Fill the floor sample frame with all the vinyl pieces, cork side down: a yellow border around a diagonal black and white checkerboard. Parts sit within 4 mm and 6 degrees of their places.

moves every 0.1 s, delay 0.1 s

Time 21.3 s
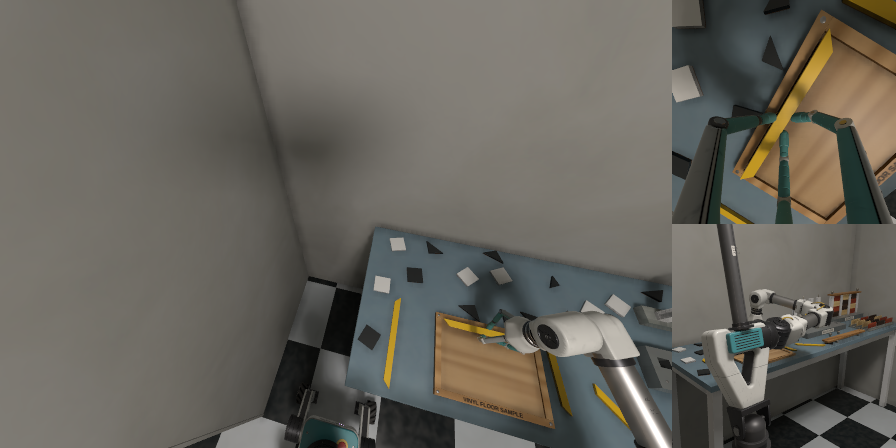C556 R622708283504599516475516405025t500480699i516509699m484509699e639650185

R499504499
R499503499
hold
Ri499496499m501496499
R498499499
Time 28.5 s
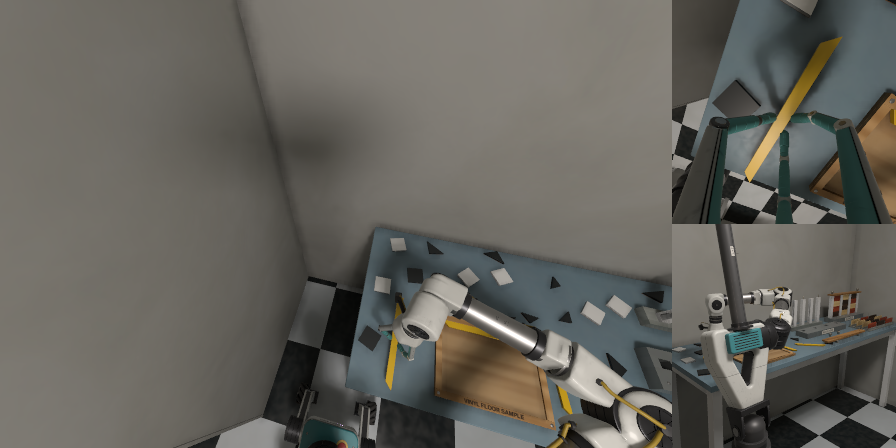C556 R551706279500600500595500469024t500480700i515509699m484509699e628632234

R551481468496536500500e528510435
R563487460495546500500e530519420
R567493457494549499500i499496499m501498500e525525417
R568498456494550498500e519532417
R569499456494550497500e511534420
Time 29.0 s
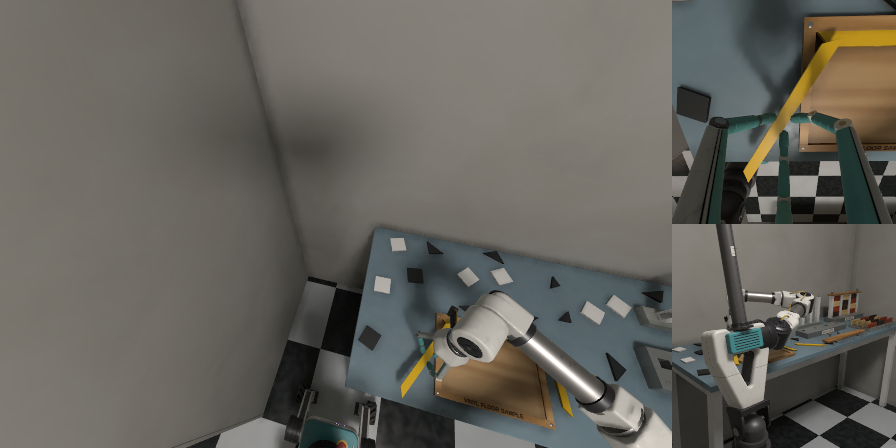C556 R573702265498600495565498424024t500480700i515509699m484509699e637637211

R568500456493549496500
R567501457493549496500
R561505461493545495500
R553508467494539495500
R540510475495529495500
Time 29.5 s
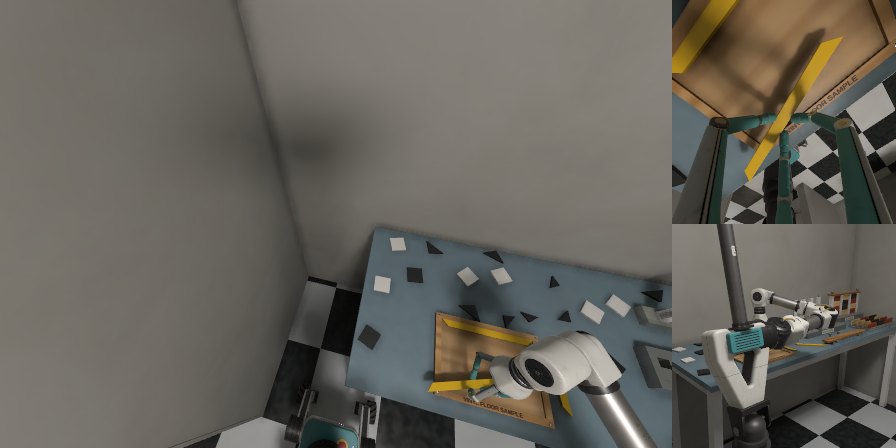C556 R603704246495599487494487401024t500480700i515509699m484509699e638654176

R528509482496521496500
R516506489498512497500
R508503494
hold
hold
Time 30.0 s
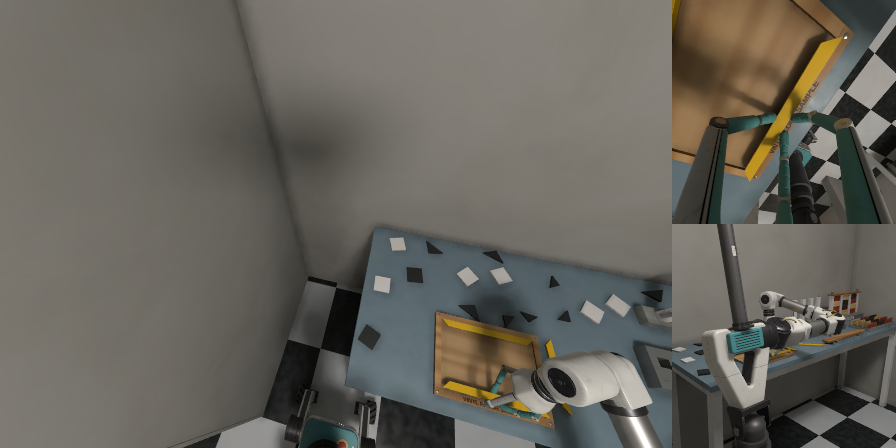C556 R611707241496599485475484404024t500480700i515509699m484509699e636657169

hold
R500500500500499500500
R500502500500499501500e498505499
R500504500
R500504500
R499504500
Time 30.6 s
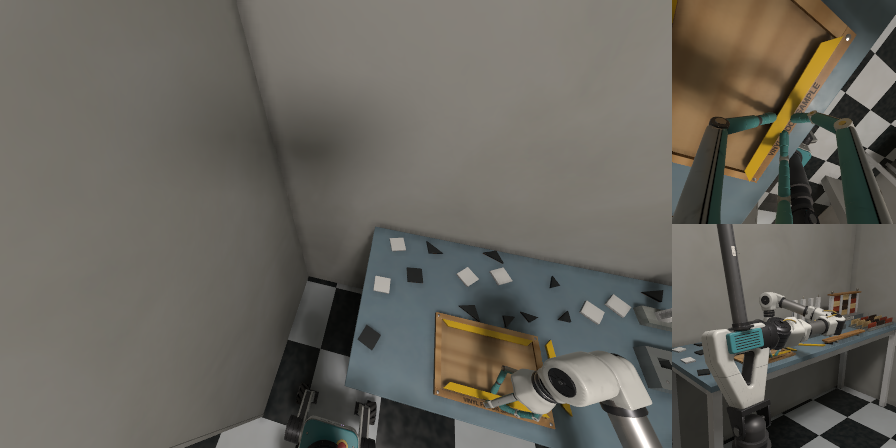C556 R612708241495599485476484404024t500480700i515509699m484509699e636658169

R499503499
R499502499
hold
hold
R498500500t500504499i499497500
Rt500501500i500499500m500499500
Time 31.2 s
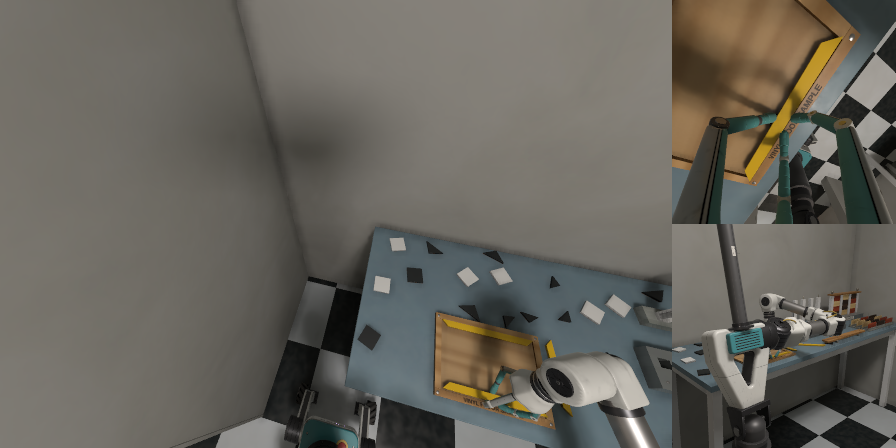C556 R612709241495599485476484404024t500480700i515509699m484509699e636658168

Rt500499500i501500500m499500500
Rt500499500i501501500m499501500
R499499499t500498500i502501500m498501500
Rt500498500i503502500m497502500
Rt500497500i504502500m497502500
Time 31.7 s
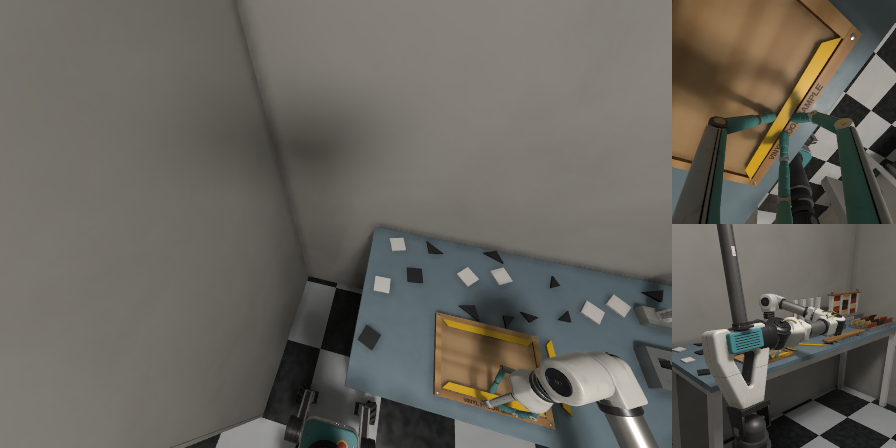C556 R612710241495599485476484404028t500478700i516510699m483510700e636658168

Ri504502500
Ri503502500
hold
Ri501500500
R498499497i499499500
R497499495
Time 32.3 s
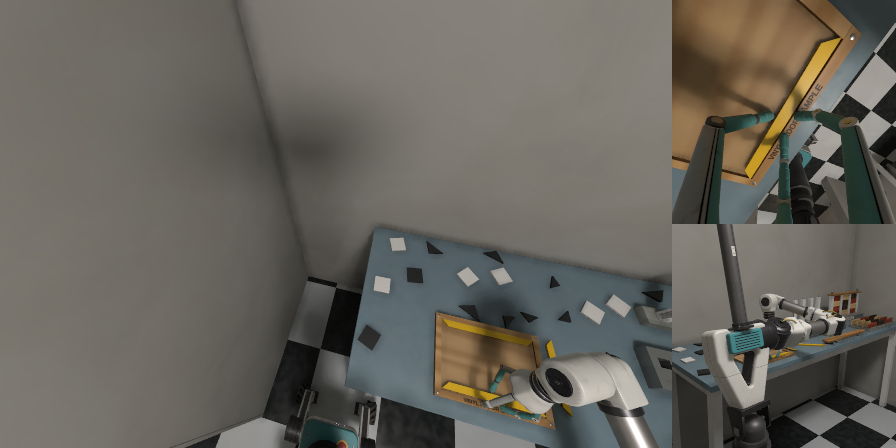C556 R612710241495599485476484404035t500476700i520513699m480512700e636658168

R497499493
R497499493
R498499494
hold
R499498500
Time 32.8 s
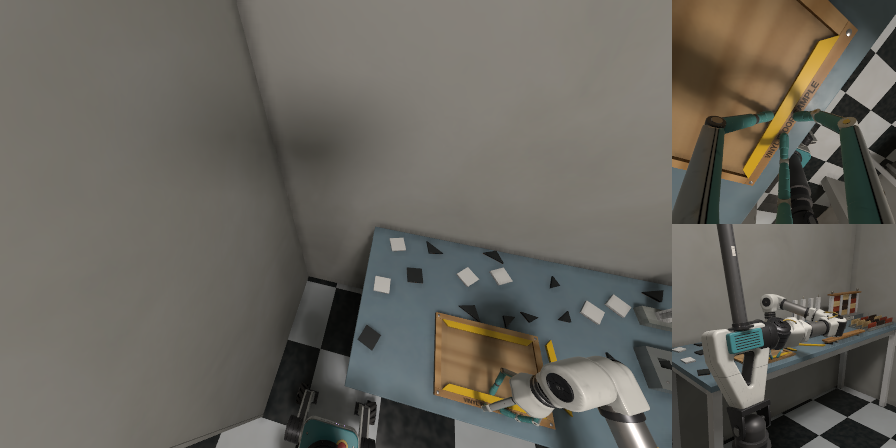C556 R611710239495599485476484404034t500475700i519511699m480512700e635660166

R500498502t500501499
R500498503
hold
Ri501501500
Rt500501500
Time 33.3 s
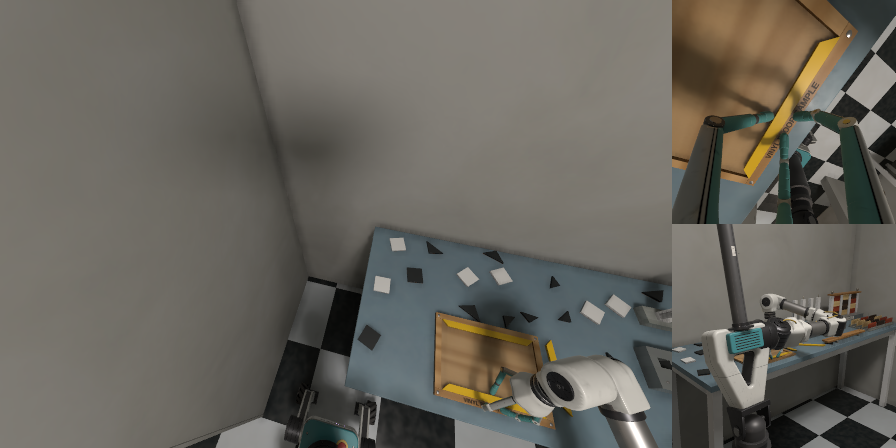C556 R611709240495599485476484404034t500476699i520512699m480512700e636659167

Ri501500500m499500500
hold
R498495499
R498487499
R503483500500502500500
R511483503500506500500
R524488507500515499500t500498500i502501500m498501500
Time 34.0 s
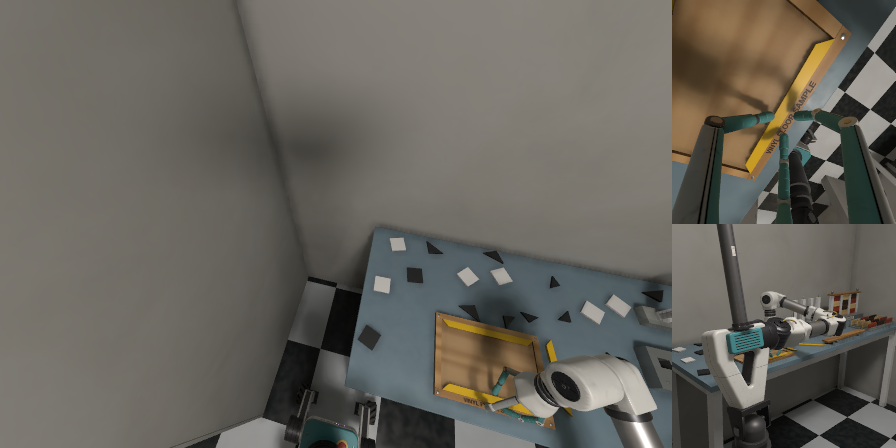C556 R612706240495599485475484405035t500476699i520512699m479512700e636658167

R538491512500529497500
R549494515500540495500
R555496516500546494500
R556497516501548494500
R557498516502549493500
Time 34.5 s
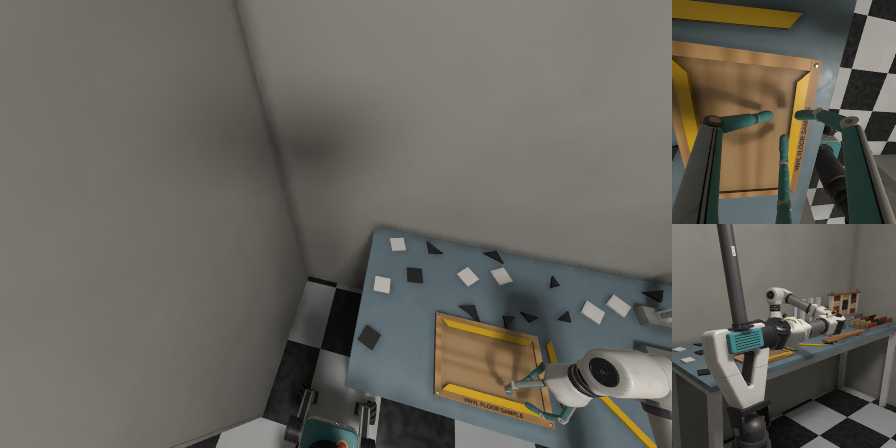C556 R632703246493599488427487432039t500474699i522513699m478513700e636657169

R556500516503549493500
R556501515503548493500
R552503515504545493500
R546505513504541493500
R537506510504533494500
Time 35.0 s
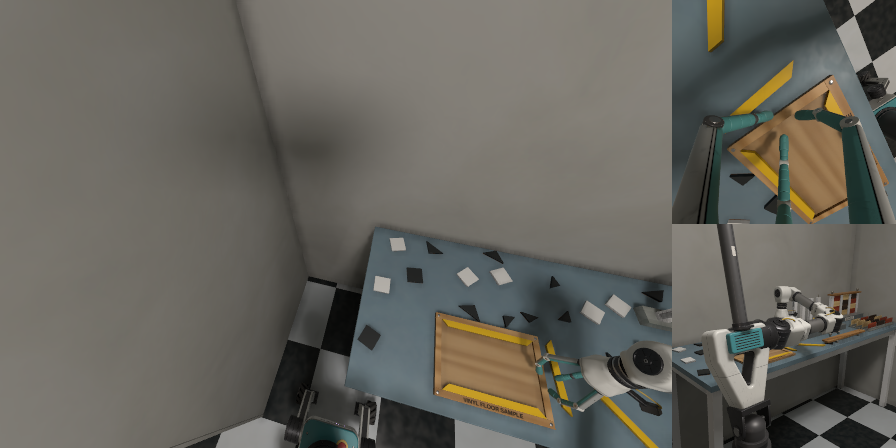C556 R654704253495600496401495488039t500474699i522513699m477513700e637655172

R527506507503525495500
R517504505502516497500
R509502503
hold
hold
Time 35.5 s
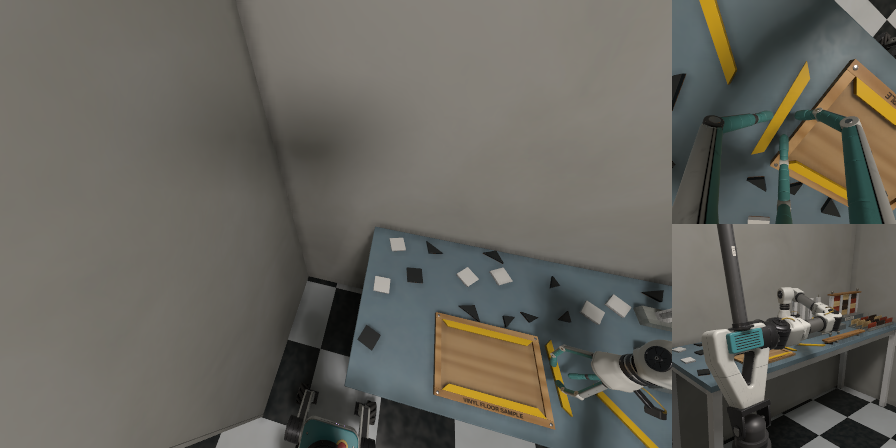C556 R664707256499600500402500518039t500474699i522513699m477513700e637654173

R499499499
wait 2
R498504499
R498510499
R498514499
R499513499
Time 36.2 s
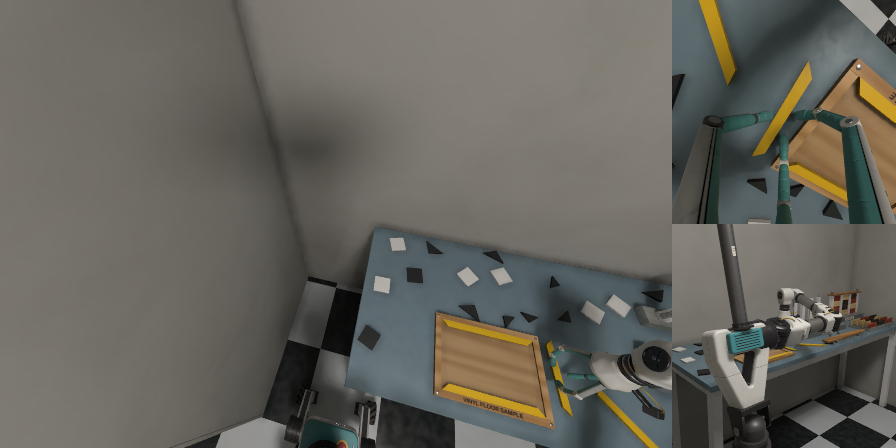C556 R664709256500600500402500518039t500474699i522513699m477513700e637655173

R499508499
R499504499t500502500i498499500m503498500
Rt500508500i493496500m505497500
Rt500505500i492495500
Rt500504500i496498500m505497500
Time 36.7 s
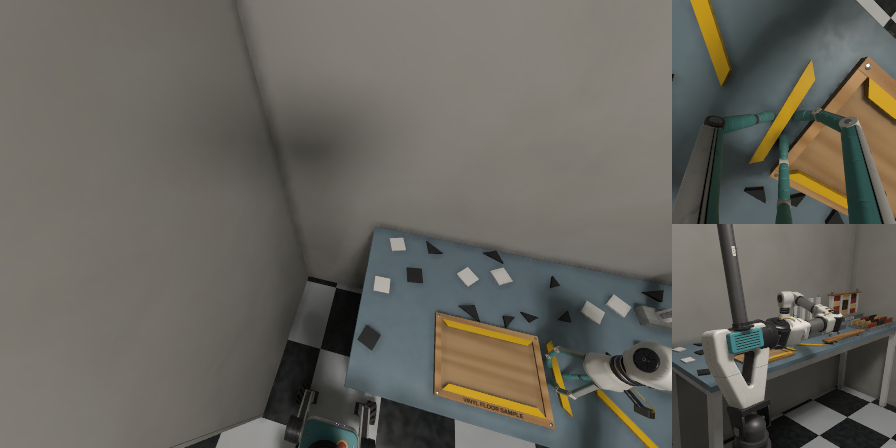C556 R664713256500600500402500518032t500478699i520511699m480511700e637655172

Rt500501500i500499500m501500500
Rt500504499i497498499m504498499
Ri496497499
Rt500505499m503497499
Ri497497499
Rt500504499
Ri498496499m501497499
